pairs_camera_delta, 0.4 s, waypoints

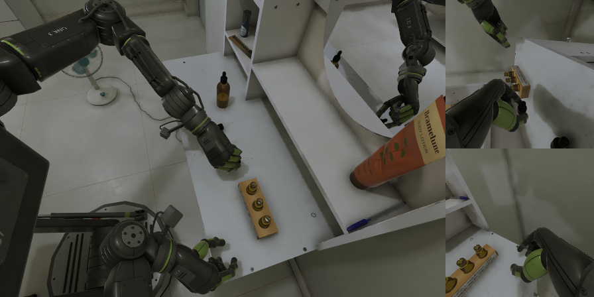R 9 233 488, 55 3 83, 57 71 -40, 17, tips 15 24 124, 15 69 125, 6 43 74, -10 40 66, -22 39 60. L 37 33 616, 68 26 68, -20 -83 51, 8, tips 15 -30 124, 16 -62 125, 7 -44 66, -10 -40 59, -21 -39 53. Base. Camera 594, 4 -51 -86

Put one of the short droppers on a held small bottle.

R: position x=+0 y=+0 z=+0 thumb thumb_x=+0 thumb_y=+0 thumb_z=+0 index index_x=+0 index_y=+0 index_z=+0 middle middle_x=+0 middle_y=+0 middle_z=+0 ring ring_x=+0 ring_y=+0 ring_z=+0 little little_x=+0 little_y=+0 little_z=+0 | L: position x=+5 y=-8 z=-57 rotation rx=-13.9 ry=-18.8 rz=-2.5 grip=-8 thumb thumb_x=+1 thumb_y=-13 thumb_z=-4 index index_x=+2 index_y=+12 index_z=-4 middle middle_x=+0 middle_y=-1 middle_z=-4 ring ring_x=-1 ring_y=-1 ring_z=-2 little little_x=+0 little_y=-1 little_z=-1 | base forward=+0 left=+0 turn_left=+0.0
